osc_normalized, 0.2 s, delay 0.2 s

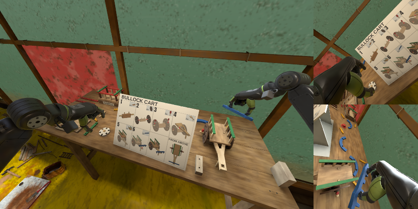R 590 -369 218, 2 -7 -100, 80 60 -2, 38, tips 14 11 124, 15 82 125, 6 45 63, -10 43 56, -22 42 50. L 441 300 226, 25 0 -97, -91 34 -24, 41, tips 15 -9 124, 15 -85 126, 6 -43 74, -10 -40 66, -22 -39 60. Base. Camera 107 7 580, 81 7 -58, 8 -100 0

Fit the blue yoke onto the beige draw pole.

[-0.003, 0.003, 0.003, 0.000, 0.000, 0.000, 0.52, 0.000, 0.000, 0.000, 0.000, 0.000, 0.000, 0.000, 0.000, 0.000, 0.000, 0.000, 0.000, 0.000, 0.000, 0.000, -0.003, 0.003, 0.000, 0.000, 0.000, 0.000, 0.14, 0.000, 0.000, 0.000, 0.000, 0.000, 0.000, 0.000, 0.000, 0.000, 0.000, 0.000, 0.000, 0.000, 0.000, 0.000, -0.074, 0.367, -0.143]
